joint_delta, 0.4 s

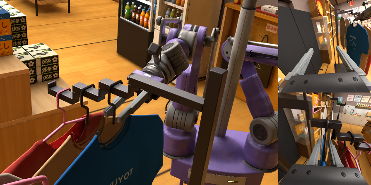R joints 9 0 71 123 -20 61, 614 -343 1396, 86 -44 -26, -45 -89 0, 25. L joints 43 -45 75 90 68 84, 339 190 1345, 91 -42 -7, -42 -90 -8, 80. Torso joints 329. Camera 1274 -231 1797, -88 -9 -46, -14 99 8

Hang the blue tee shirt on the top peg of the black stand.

R507522497542502458497 L499500500500499500500
